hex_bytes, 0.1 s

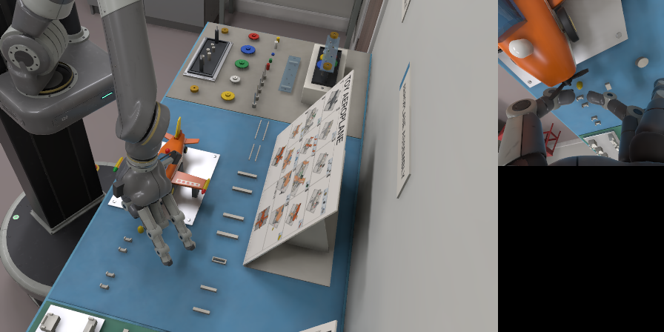R -180 846 579, -10 99 -10, 72 0 -69, 18, tips 0 -22 158, 30 124 157, 0 20 160, -30 125 157. Base. Camera 887, 5 75 66, 100 -7 0

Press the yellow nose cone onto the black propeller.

800800800800800800E1F800800800800800800800800800800800800800800800
